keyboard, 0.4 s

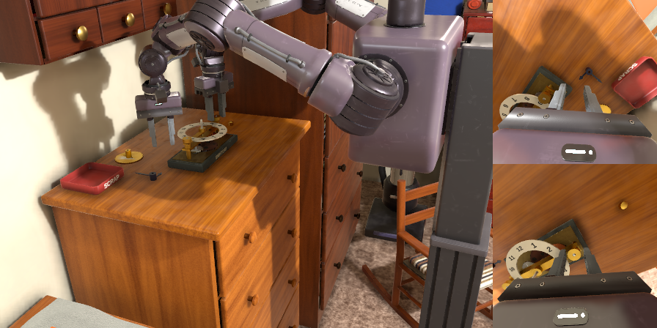R -110 485 1354, 0 100 0, 73 0 68, 34. L -235 475 1147, 0 100 0, -98 0 -20, 34. Base. Camera 574, -2 43 90, 100 4 0

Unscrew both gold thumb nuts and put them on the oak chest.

L> d27 r22 w20 e45
